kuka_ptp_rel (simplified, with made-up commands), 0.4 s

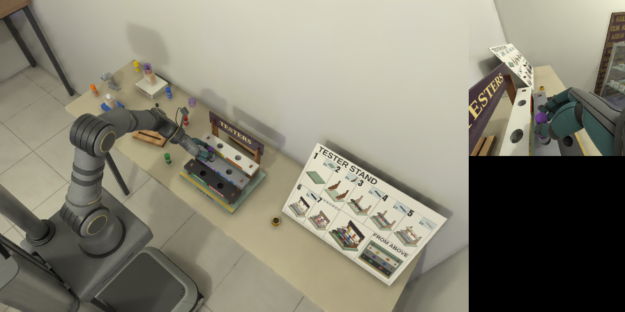R joints -1 23 13 115 109 -66 17, 499 -72 156, 68 -32 -66, -49 -87 -8, 15, tips 11 26 105, 19 53 104, 4 53 103. Torso joints 583. Base. Camera 0 -592 1171, 44 36 -83, 64 -77 0

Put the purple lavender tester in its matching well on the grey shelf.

PTP_REL {A1 -0.13, A2 1.49, A3 -0.26, A4 0.08, A5 -0.78, A6 0.73, A7 1.58}
GRIP(0.2)
